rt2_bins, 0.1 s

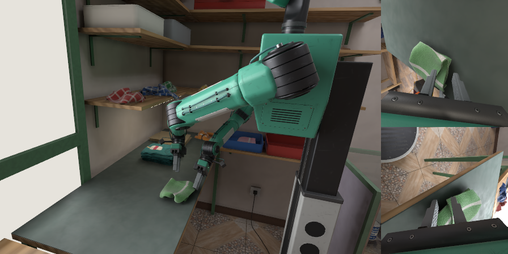R 362 -42 827, 14 66 -74, -2 75 66, 28. L 484 -87 874, -17 57 -80, 2 -81 -58, 34. Base. Camera 141 830 1387, 28 -92 -28, -95 -30 5

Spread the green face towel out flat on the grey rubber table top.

0 128 133 128 128 128 128 191 128 128 128 128 128 128 177 128 128 128
